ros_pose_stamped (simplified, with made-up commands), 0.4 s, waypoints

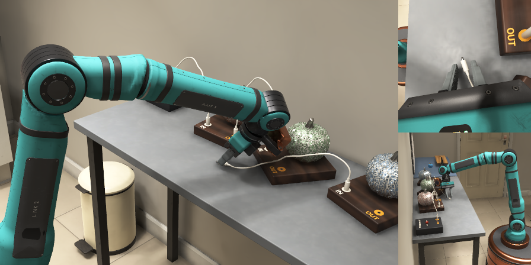R 638 -170 877, -8 54 -84, 99 14 0, 28. Camera -341 -902 1624, 67 57 -48, 66 -75 3
pose: {position: {x: 0.6377, y: -0.1701, z: 0.8774}, orientation: {x: -0.628, y: -0.725, z: -0.185, w: 0.214}}
gripper: {position: 0.0283}

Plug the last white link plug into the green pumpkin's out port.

pose: {position: {x: 0.6372, y: -0.1669, z: 0.8656}, orientation: {x: -0.628, y: -0.725, z: -0.184, w: 0.216}}
